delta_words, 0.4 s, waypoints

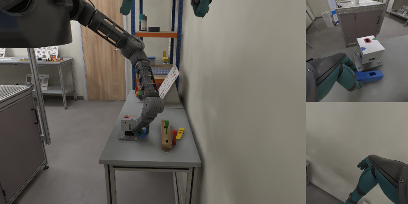R 15 -31 352, 0 100 0, 100 0 -3, 96, tips 15 -12 123, 21 106 124, 4 106 125, -13 107 122. L -45 510 925, 25 87 43, 96 -29 2, 14, tips 15 -28 124, 15 -69 126, 6 -45 63, -10 -42 56. Base. Camera 557, 0 34 94, 100 -1 0

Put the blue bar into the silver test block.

R down 1 L left 1 up 8 near 17 tipnear 2 ccw 1 tipright 17 close 14t501493499i501508499m500500500r500500501 B500500500
